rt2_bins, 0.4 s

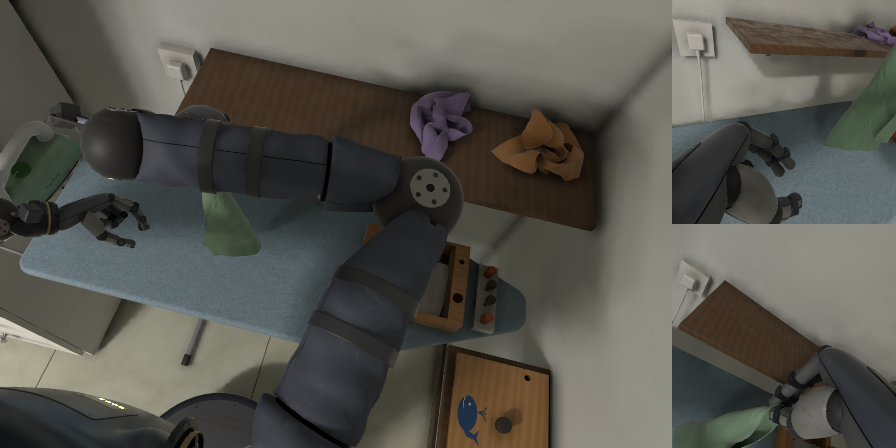R 479 -16 1268, 9 -6 -99, 98 -17 10, 0, tips 16 39 125, 22 50 125, 7 49 127, -10 43 56, -22 42 51. L 435 169 1014, -11 -71 -69, -99 16 0, 25, tips 15 -27 124, 24 -67 125, 7 -67 126, -10 -40 66, -21 -39 60. Base. Camera 120 -253 1833, 47 5 -88, 22 -97 7

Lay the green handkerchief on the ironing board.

0 135 129 131 123 131 101 255 128 128 128 128 128 128 128 128 128 128 128 128 128 128 128 130 115 134 108 128 165 188 128 128 128 128 128 128 128 128 128 128 128 128 128 128 128 128 128 128
